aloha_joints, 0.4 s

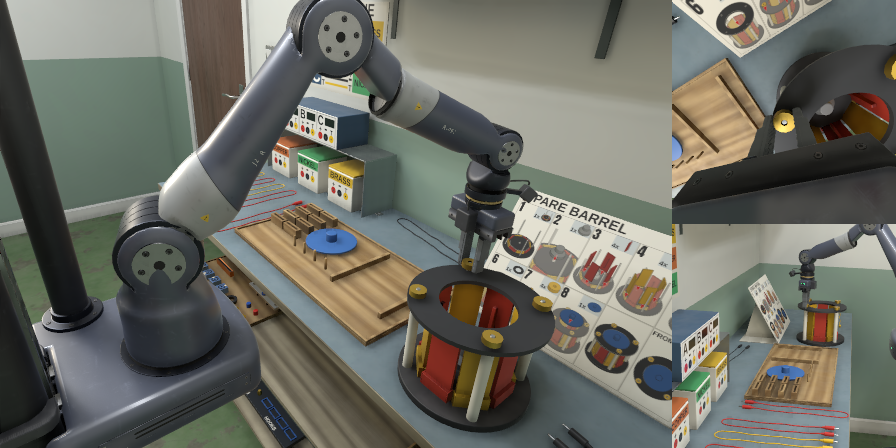R joints 20 46 68 0 66 -9, 564 -182 191, 0 0 -100, -18 -98 0, 27. Torso joints 569. Base. Camera -73 -557 605, 56 70 -45, 79 -61 4
[0.346, 0.798, 1.193, -0.002, 1.147, -0.164, 0.25, 0.569, 0.000, 0.000, 0.000]

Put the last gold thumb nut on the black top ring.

[0.352, 0.798, 1.195, 0.007, 1.148, 0.771, 0.01, 0.569, 0.000, 0.000, 0.000]
